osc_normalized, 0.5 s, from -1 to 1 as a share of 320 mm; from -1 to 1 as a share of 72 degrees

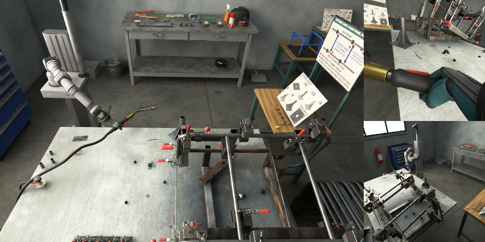R 398 540 54, -44 35 -83, 71 69 -9, 0, tips 10 36 100, 18 41 101, 3 44 102. Base. Camera 1638 947 1198, -76 2 -66, 0 100 3

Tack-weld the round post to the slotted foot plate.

[0.002, -0.002, 0.001, 0.000, 0.000, 0.000, 1.00, 0.000, 0.000, 0.000, 0.000, 0.000, 0.000, 0.000, 0.000, 0.000, -0.019, 0.017, 0.001]
